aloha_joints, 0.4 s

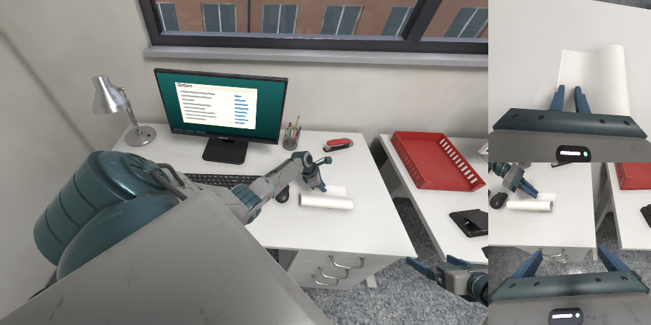R joints 16 2 94 34 -83 133, 637 -148 898, 42 52 -75, 78 -62 0, 110. L joints 32 9 46 44 -60 115, 737 244 747, 40 -47 -78, -72 -69 5, 19. Torso joints 832. Camera 105 59 1541, 43 50 -75, 76 -65 0
[0.565, 0.153, 0.804, 0.766, -1.051, 2.011, 0.17, 0.287, 0.041, 1.649, 0.593, -1.446, 2.316, 1.00, 0.832]

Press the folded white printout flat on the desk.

[0.513, 0.137, 0.885, 0.741, -1.071, 2.054, 0.83, 0.289, 0.039, 1.645, 0.591, -1.446, 2.315, 1.00, 0.832]
